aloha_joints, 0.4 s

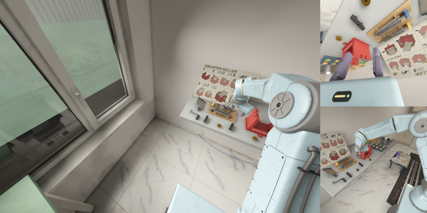R joints -13 28 -4 92 -24 47 35, 646 72 182, 37 -10 -92, 48 87 9, 53. Torso joints 454. Base. Camera 12 226 628, 64 37 -67, 50 -87 0
[-0.228, 0.486, -0.074, 1.603, -0.417, 0.823, 0.602, 0.73, 0.454, 0.000, 0.000, 0.000]

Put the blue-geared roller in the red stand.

[-0.324, 0.738, -0.216, 1.332, -0.164, 0.801, 1.262, 0.65, 0.454, 0.000, 0.000, 0.000]
